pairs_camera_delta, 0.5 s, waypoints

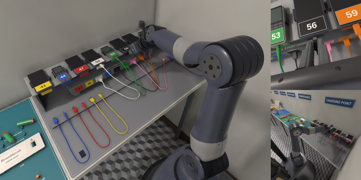R -15 -201 822, -45 6 89, 77 -47 42, 11. Base. Camera 597, -2 -68 -73

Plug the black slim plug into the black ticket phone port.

position x=-7 y=-6 z=+6 grip=-11 | base forward=+0 left=+0 turn_left=+0.0
